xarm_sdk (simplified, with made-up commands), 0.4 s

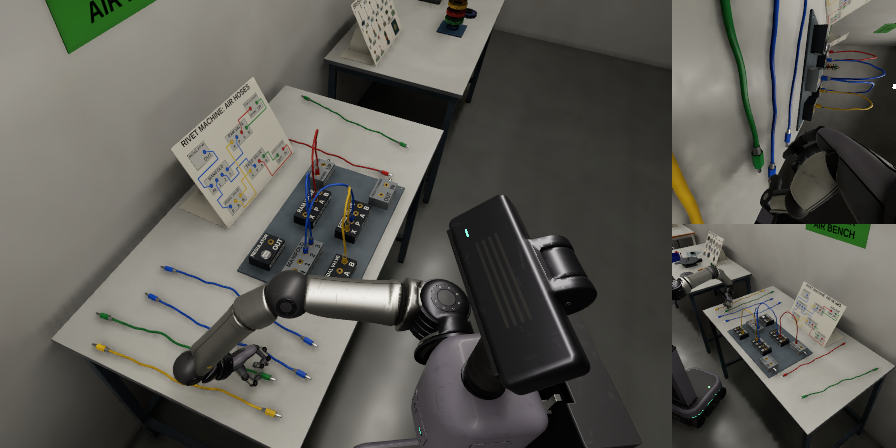R 418 -206 37, -62 31 -72, -45 -89 0, 15, tips 14 20 90, 14 59 92, 5 37 62, -8 34 55. Base. Camera 336 261 1118, -9 -65 -76, -99 10 4
arm.set_servo_cartesian([418.5, -205.7, 36.9, 179.9, 44.3, -26.9])
arm.set_gripper_position(160)
arm.move_thumb(14.4, 20.0, 90.4)
arm.move_index(14.2, 58.9, 91.8)
arm.move_middle(5.5, 36.6, 62.1)
arm.move_ring(-8.0, 33.7, 55.2)
base.move(0.0, 0.0, 0.0)

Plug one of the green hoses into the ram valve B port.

arm.set_servo_cartesian([415.1, -208.7, 1.1, 180.0, 44.2, -25.0])
arm.set_gripper_position(161)
arm.move_thumb(14.3, 20.0, 90.4)
arm.move_index(14.8, 59.5, 91.6)
arm.move_middle(5.5, 36.6, 61.7)
arm.move_ring(-8.0, 33.8, 54.6)
